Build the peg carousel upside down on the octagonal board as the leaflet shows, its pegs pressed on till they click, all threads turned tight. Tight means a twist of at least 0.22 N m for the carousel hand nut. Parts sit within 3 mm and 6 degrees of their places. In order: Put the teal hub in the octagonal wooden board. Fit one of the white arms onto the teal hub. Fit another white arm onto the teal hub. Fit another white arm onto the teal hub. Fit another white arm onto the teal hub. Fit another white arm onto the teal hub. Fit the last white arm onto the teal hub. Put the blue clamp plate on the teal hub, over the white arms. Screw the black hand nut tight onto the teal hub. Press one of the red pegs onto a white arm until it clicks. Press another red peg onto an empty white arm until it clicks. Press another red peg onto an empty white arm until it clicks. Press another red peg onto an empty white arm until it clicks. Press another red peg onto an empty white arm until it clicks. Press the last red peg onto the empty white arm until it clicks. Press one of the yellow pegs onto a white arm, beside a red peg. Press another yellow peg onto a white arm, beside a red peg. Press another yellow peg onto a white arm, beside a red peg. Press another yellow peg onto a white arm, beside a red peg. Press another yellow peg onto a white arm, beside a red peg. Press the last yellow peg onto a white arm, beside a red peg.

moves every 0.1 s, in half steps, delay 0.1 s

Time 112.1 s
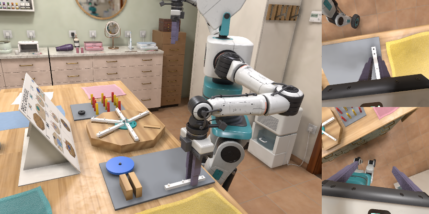C522 R521551626500600500517500598128e571502679 L531638424500600500540500408014e604568442

hold
hold
L500492500
L499484503
L495474510500504500500
L488466519500512500500
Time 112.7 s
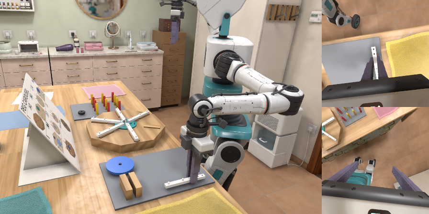C522 R521551626500600500517500598128e571502679 L531636424500600500540500408013e604568442

L480468533500530500500e487498494
L473474544500548500500e482500492
L469480550500558500500e477494489
L470486551502564499500e472494489
L470488551502566499500e472494489
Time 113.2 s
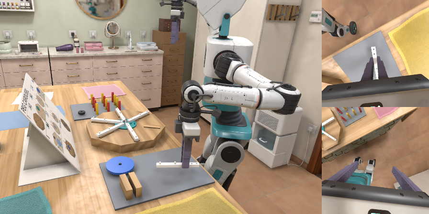C522 R521551626500600500517500598128e571502679 L525629435500600499502499400013e601566440

L470488551500566500500e466496489
L469490550500566500500e466496489
L467490550502568499500e462494488
L468492552502568499500e462490488
L468492552501566502500e461494491
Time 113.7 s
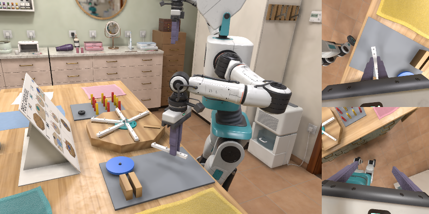C522 R521551626500600500517500598128e571502679 L517626448501600500441500419013e591565437

L468492552501566502500e459496492
L468492552500566500500e454494491
L470494551500566500500
L470494553502566499500
L470494553502566499500
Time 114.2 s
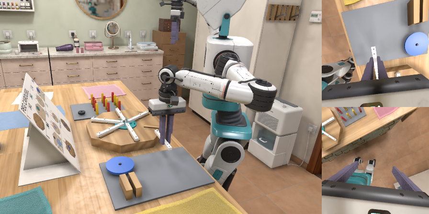C522 R521551626500600500517500598128e571502679 L508624463500600500405500469013e579563434

L468494552501566502500
L468494552501566502500
L470494551500566500500
L470494551500566500500
L468494552501568502500
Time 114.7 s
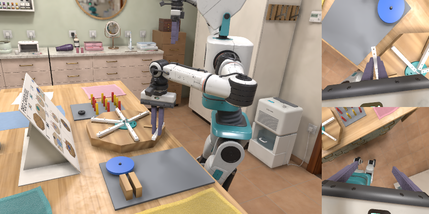C522 R521551626500600500517500598128e571502679 L500622477500600500405501531013e563559434

L468496552503568501500
L468496552502566499500
L470496551500566500500
Re500500500 L470498551501566502500e442486521
L468498552501566502500
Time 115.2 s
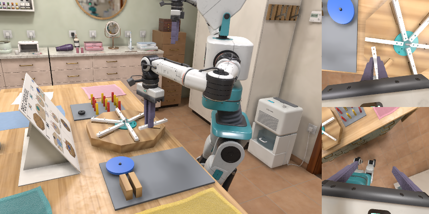C522 R521551626500600500517500598128e571502679 L491621491500600500443500582013e547557438

L468498552501566502500
L470502551500566500500
L471506549500562500500
L475510543500550500500
L480514533501536502500
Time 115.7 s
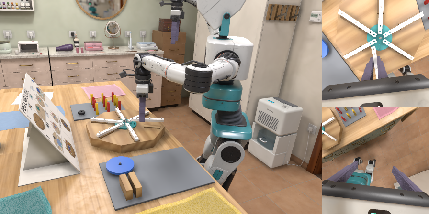C522 R521551626500600500517500598128e571502679 L483622505501600500499500600013e531554446

L488514519501518502500
L496514506
hold
L501502497502500499500
hold
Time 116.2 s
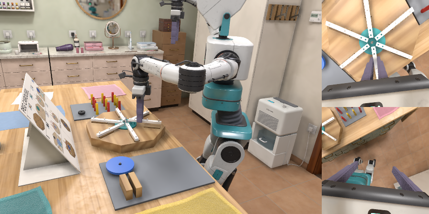C522 R521551626500600500517500598128e571502679 L481625509500600500511500599013e527555449

L500500500500500500500
hold
L502504499
L501506497497500499500
L501508497
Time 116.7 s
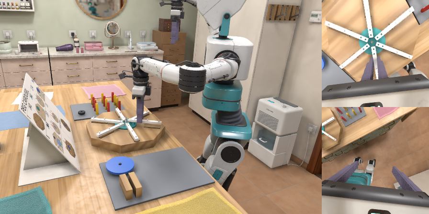C522 R521551626500600500517500598128e571502679 L481625508500600500511500599013e527555449

L500510500
L500512500
L500512500
L500514500
L500512500
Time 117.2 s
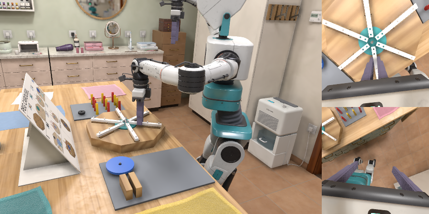C522 R521551626500600500517500598128e571502679 L481628508501600499511501599013e526556449

L500510500
L500516500
L500500500
hold
hold
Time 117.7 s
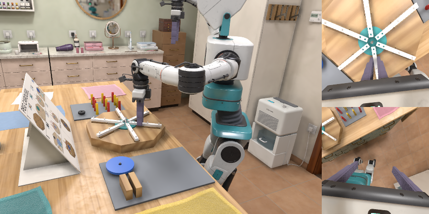C522 R521551626500600500517500598128e571502679 L481628508500600499511501599013e526556449

hold
hold
hold
L500500500500500500514
hold
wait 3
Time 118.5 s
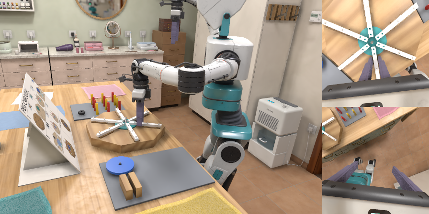C522 R521551626500600500517500598128e571502679 L481629508501600499511501599027e526556449

hold
L500494500
L500480500
L498464490500498500540
L493450462500494500540
L487450430500484500540
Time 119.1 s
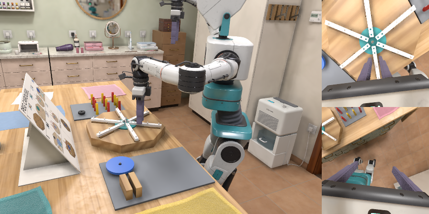C522 R521551626500600500517500598128e571502679 L481624507501600499511501599027e527555448

L483468400500468500540
L480488382500454500540
L478500374500446500540
L478504374500442500530
L480508373498440501500
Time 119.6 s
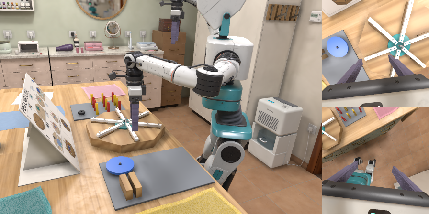C522 R521551626500600500517500598128e571502679 L476617481501600500478500598107e540556441

L480514375498440501500
L479520378498442501500
L480528386498446501500
L482536409498454501500
L488540436498468501500
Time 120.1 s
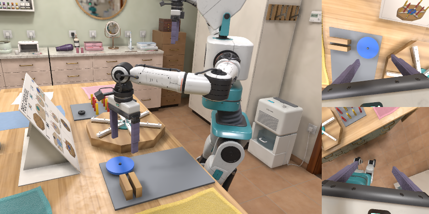C522 R521551626500600500517500598128e571502679 L471622447501600501430500571118e545557439

L491536469496484501500
L497526491e500496500
hold
L500504500501500502500
hold
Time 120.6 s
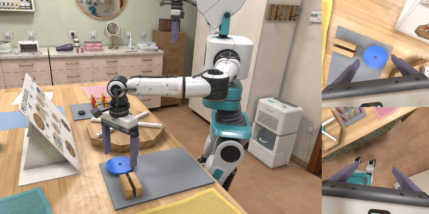C522 R521551626500600500517500598128e571501680 L469629438500600500420500560118e544557439

L498500501500500500500
hold
hold
L500510500
L500520500
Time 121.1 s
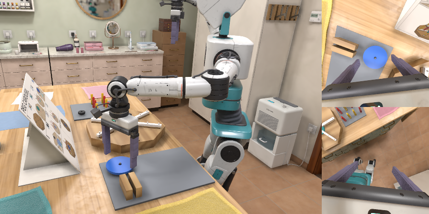C522 R521551626500600500517500598128e571501680 L469630439500600500420500559118e544558439

L501528502
L501530502
L500522500
L500514500500500500460
L500506500500500500460
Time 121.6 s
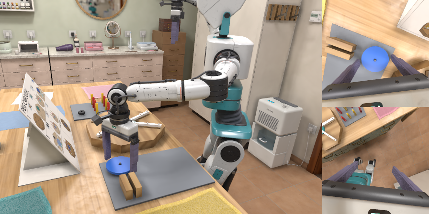C522 R521551626500600500517500598128e571501680 L469636439500600500420500560118e543559439

L500502500500500500460
hold
L500500500500500500460
L500500500500500500490
L500498500500500500490
L500486500500500500490
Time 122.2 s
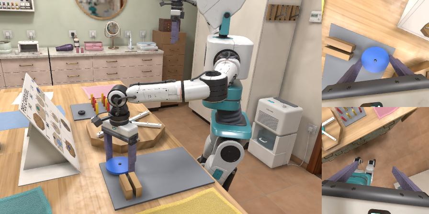C522 R521551626500600500517500598128e571501680 L469637439500600500420500560099e543559440

L501470502
L499448515
L497432533
L495440563
L493458592
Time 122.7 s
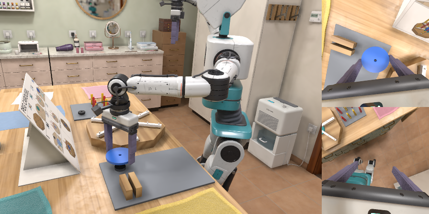C522 R521551626500600500517500598128e571501680 L469626442500600500420500559099e544557439

Re500502500 L493470605e476490511
L493478609e469490515
L493482611e466490517
L493486611e459492521
L493488609e453486528
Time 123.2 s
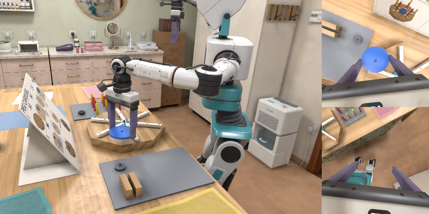C522 R521551626500600500517500598128e571502679 L467618470500600499420500559099e537555442

L493490609
L491490610
L495496608
L496506593
L495514574
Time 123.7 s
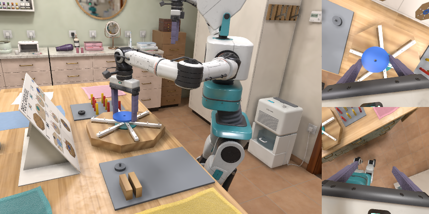C522 R521551626500600500517500598128e571502679 L465616499500600499420501559099e523552452

L497518544
L498518518
L499512504
hold
hold
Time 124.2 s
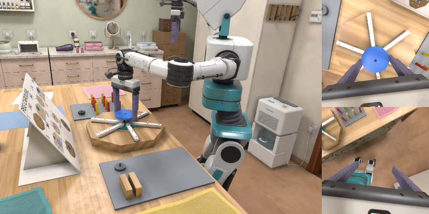C522 R521551626500600500517500598128e571502679 L465620510500600500420500559099e517553457

hold
L501504497
L501508497
L502512499501500497500
L502512499
L500512500500500500500
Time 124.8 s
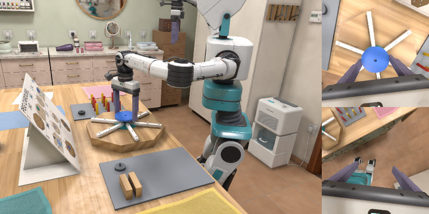C522 R521551626500600500517500598128e571502679 L465622510501600500420501560099e517554457

L500510500
L500510500
L500510500
L499512498
L500512500
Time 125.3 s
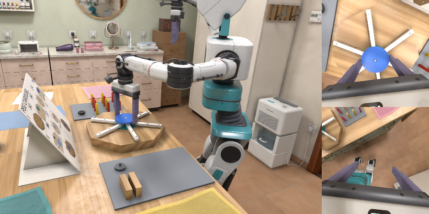C522 R521551626500600500517500598128e571502679 L465625510501600500420501560099e517555457

L500512500
L500510500
L500510500
L500510500e500498500
L502514499e500498500
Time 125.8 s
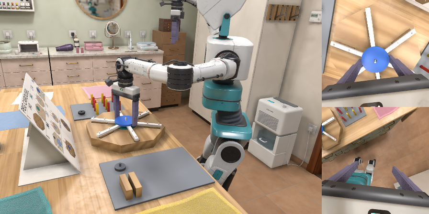C522 R521551626500600500517500598128e571502679 L465627510501600500420500560099e517556457

L502518499
R497500499 L500500500
hold
hold
hold
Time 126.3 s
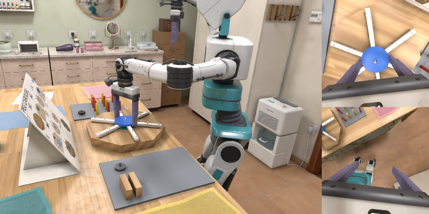C522 R521551626500600500517500598128e571502679 L465627510501600500420500560099e517556457

hold
R500500500
L502502499500500500516
hold
hold
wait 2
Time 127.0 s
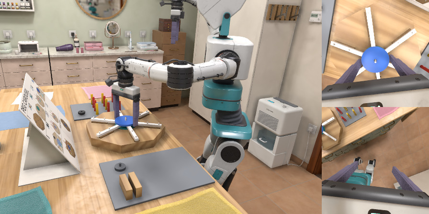C522 R521551626500600500517500598128e571502679 L465627510501600500420500559115e517556456

hold
L500496500
L500484500
L500466500
L500440500
L503416501
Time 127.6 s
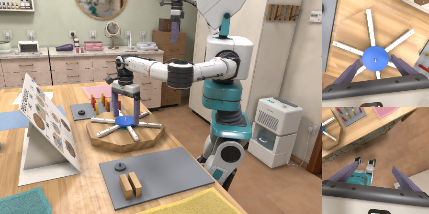C522 R521551626500600500517500598128e571502679 L465624510501600500420500560115e518555456

L511402507
L524398513
L544406520e506464500
L563420528e508466499
L579440535e511472496
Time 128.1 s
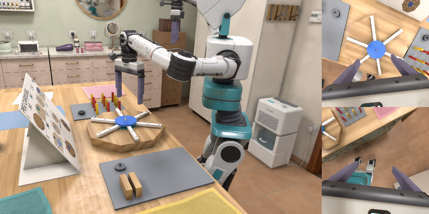C522 R521551626500600500517500598128e571502679 L470599513500600500420500560115e518547457

L585458539
L579474537
L567482531
L546490522
L528494513500500500500
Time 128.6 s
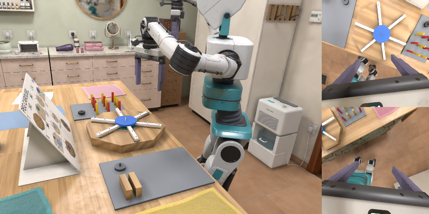C522 R521551626500600500517500598128e571502679 L491587522500600500420500559115e521541456

hold
hold
L500502500
hold
hold
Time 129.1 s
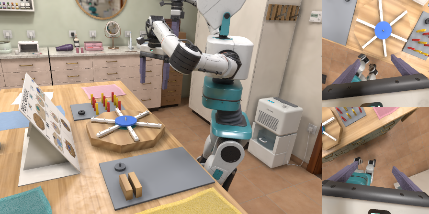C522 R521551626500600500517500598128e571502679 L495587523500600500420500559115e521541456

hold
B500500502
B500500508
B500500515
B500500523
B500500531
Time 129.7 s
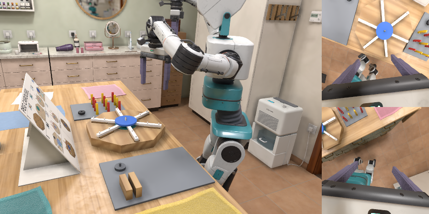C522 R520551624500600500515500599128e568502679 L496587521500600500418500558115e523541454

R499500498 L501500497 B500500538
B500500545
B500500551
B500500557
B500500563
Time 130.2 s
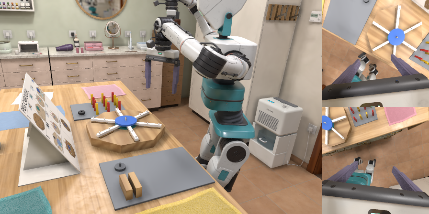C522 R512551612500600500500500600128e552502673 L504587506500600500410500545115e542541445

B500500568
R499500498 B500500572
B500500575
B500500578
L502500499 B500500580
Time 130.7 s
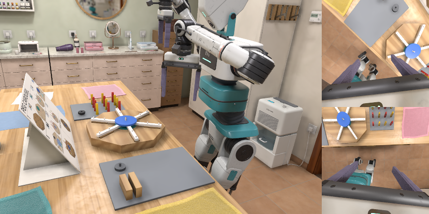C522 R504551589500600500474500597128e526502658 L524587485500600500402500520115e576541435

B500500582
B500500583
B500500583
B500500582
B500500580
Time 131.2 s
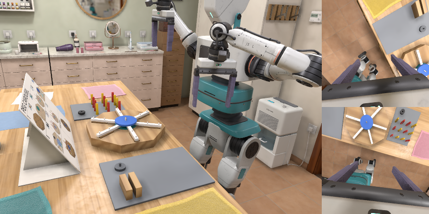C522 R502551559500600500445500584128e502502633 L553587467500600500401500489115e618541436

B500500578
B500500576
B500500572
B500500568
B500500563
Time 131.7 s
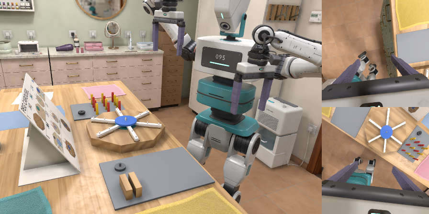C522 R509551533500600500423500564128e487502603 L585587459500600500408500460115e656541448

L498500501 B500500557
B500500551
B500500545
R498500501 B500500539
B500500532
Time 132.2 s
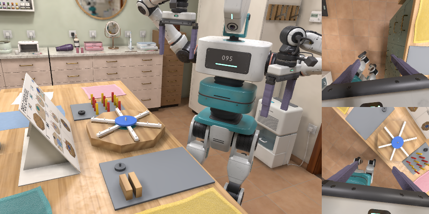C522 R518551516500600500412500547128e483502579 L608587460500600500419500442115e680541464

B500500524
R499500503 B500500516
L497500499 B500500508
hold
hold
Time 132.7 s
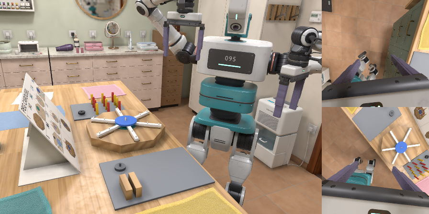C522 R523551510500600500408500539128e482502571 L617587461500600500424500435115e688541471

hold
hold
R488508502500504500460
R470520506500508500460
R445536512500516500460
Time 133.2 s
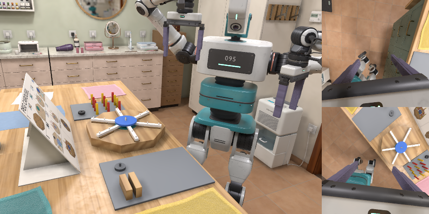C522 R522552510500600500409500540128e481502571 L616587461500600500424500435115e687541471

R421550516500524500460e459542538
R405560520500526500460e454552549
R399564522500526500500e454560549
R397568522501528502500e451576541
R396568523501528502500
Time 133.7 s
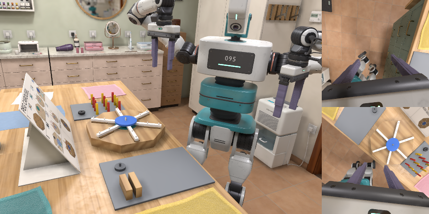C522 R500565515501600500419501558058e470515582 L616587461500600500424500435115e688541471

R394566524501528502500
R394564526501528502500
R394564526501528502500
R394564526501528502500
R394562530501528502500
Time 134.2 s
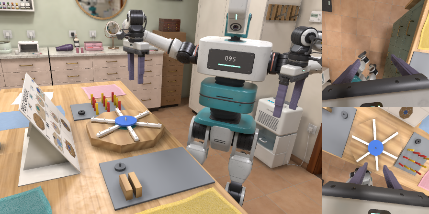C522 R472584521501600500437501578058e461536593 L616587461500600500424500435115e688541471

R393560533501528502500
R393558534501526502500
R395558538499526503500
R394556541499528503500
R392554543501528502500
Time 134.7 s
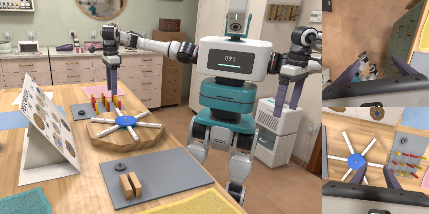C522 R443600531501600500459501591058e460550602 L616587461500600500424500435115e688541471

R393550545501528502500
R394548547499528503500
R396550548499528504500
R400552547501526504500
R417554536501522502500
